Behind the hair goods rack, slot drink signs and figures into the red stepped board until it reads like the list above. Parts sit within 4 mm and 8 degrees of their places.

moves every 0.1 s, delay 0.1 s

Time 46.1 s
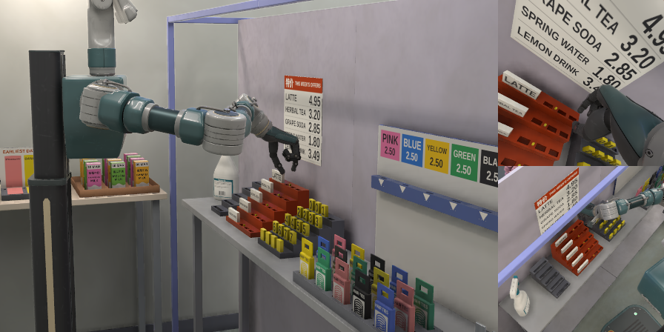C509 R529581761518598506593481531009t515530624i516564625m506543574r490540566l479539559e485544670

R515511445500499499500
R514512446
R515513447500499499500
R514516448
R513519452
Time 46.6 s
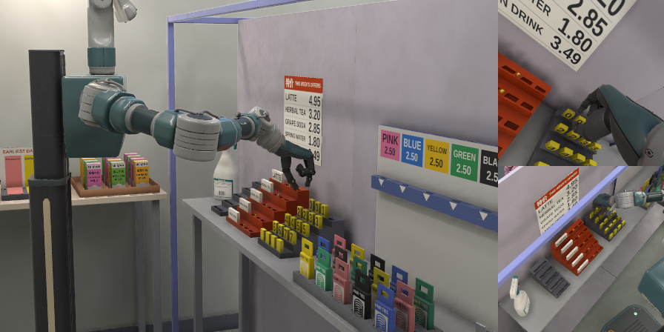C509 R537589730519598507592480533009t515530624i516564625m506543574r490540566l479539560e468545643

R511521458
R507521473e486499487
R503518486499500500500e494501495
R500510497
R499504500
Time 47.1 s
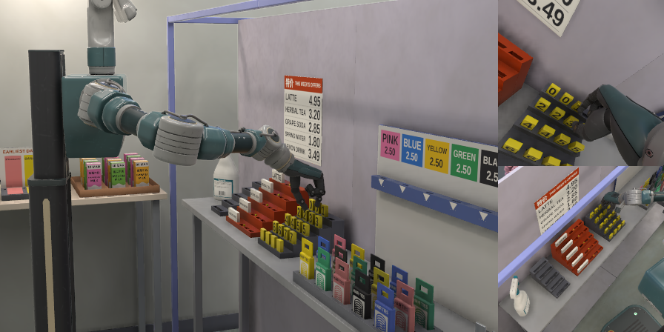C509 R541598717519598507592480533009t515530624i516564625m506543574r490540566l479539560e461546638

hold
hold
R501512501t500502500i500498500
R502522501t500504500i500496500
R501520501i500496500
Rt500503500i500496500
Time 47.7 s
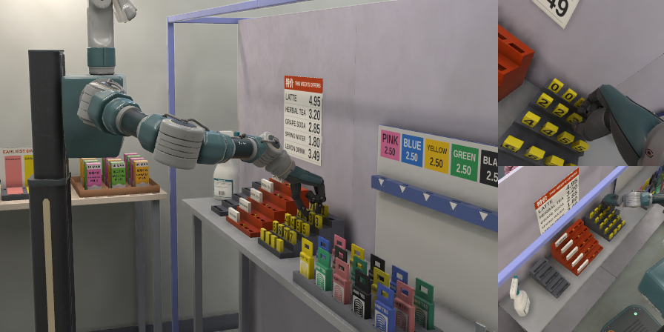C509 R542603717519598507592480533007t515531624i516563625m506543574r490540566l479539560e462548638

Rt499503500i500495500
Rt499503500
Rt500503500i501495500
R499498501t500501500i500498500
R499491501t501505499i501494498m500500499r500500499l500501499
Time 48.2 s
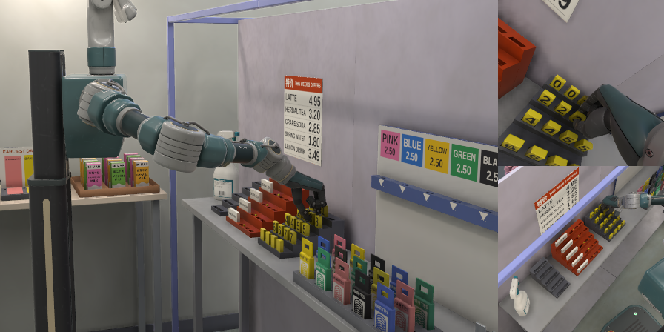C509 R542605717519598507592480533000t515535624i516558626m506543574r490540566l479539560e462549639

R499482501t501509497i501490496m500500497r500500497l501500497
R499471501
R498466502t501512496i501491497m500500497r500500497l501501497
R491471510m500500497r500500497l501501497
R481483519t501511497m500500497r500500497e504493502
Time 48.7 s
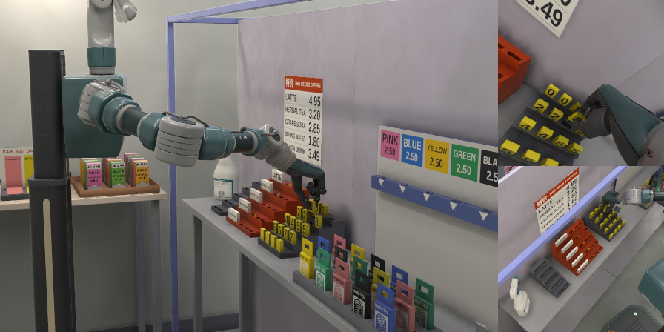C509 R542593717519598507592480533000t515536624i516556625m506543571r490540563l479540556e462544638

R472495530i502490497m500500497r500500497l500500498
R466504537
R463511541m500500497r500501497l500500498
R463513540
R463515539
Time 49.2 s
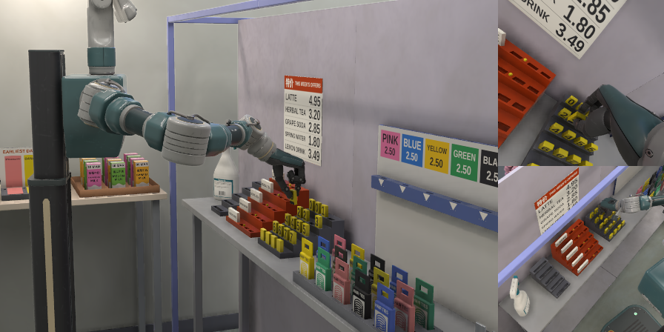C509 R526593734519598507592480533000t515536624i517556626m506544567r490540559l479540553e468548644

R462516539t502510497m500500497r499501498l500501499e517516526
R463516540500501501500
R463516540
R463518539m500501499r500501499l500501499
R464519538
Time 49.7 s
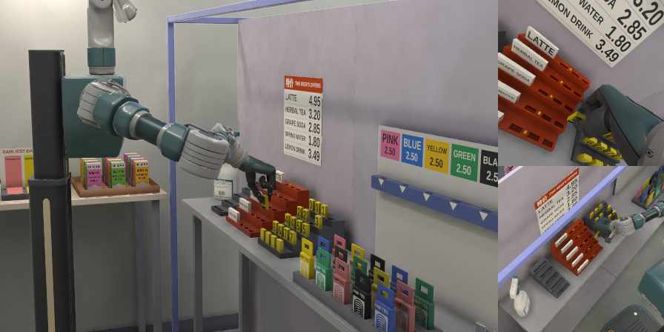C509 R507602754518598507593481532000t515536624i517556626m506544564r490541557l478541552e476559661

R467520535e509523538
R471520530e506520534
R480518521e502516523
R488516512e499512513
R495509505
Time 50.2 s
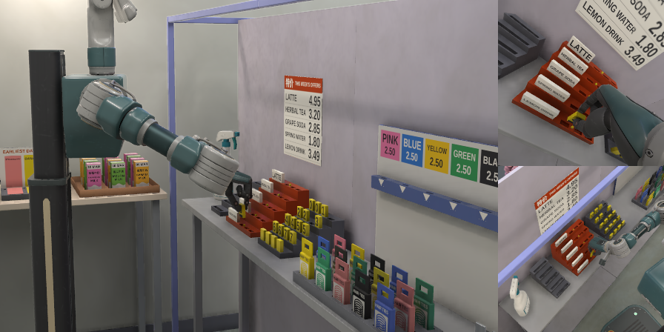C509 R494611768518598506593481532000t515536624i517556626m506545563r490542556l478542551e479569675

hold
R499500501
hold
R500501500
R502503500498504503500
R504506500498507505500
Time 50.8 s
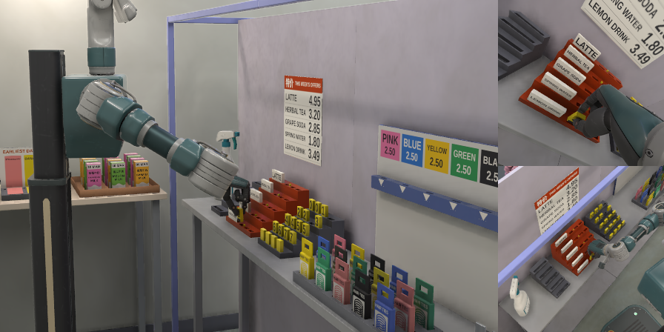C509 R494614768517598505594482530000t515536624i517556626m506545563r490542556l478542551e479570676

R504507500498506504500
R503508499
R500508500
R498507501
R498504501
